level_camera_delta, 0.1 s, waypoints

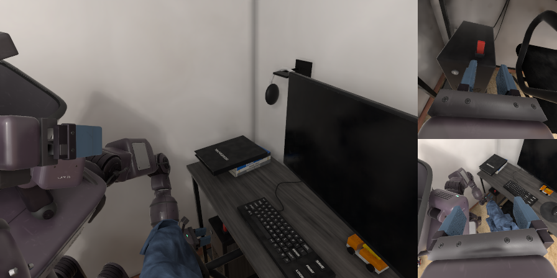R -217 149 307, 24 46 85, 97 -5 -24, 94. L -92 901 782, 90 18 39, 40 0 -92, 41. Camera 1456, -4 47 88, 100 9 0

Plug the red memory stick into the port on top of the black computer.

done
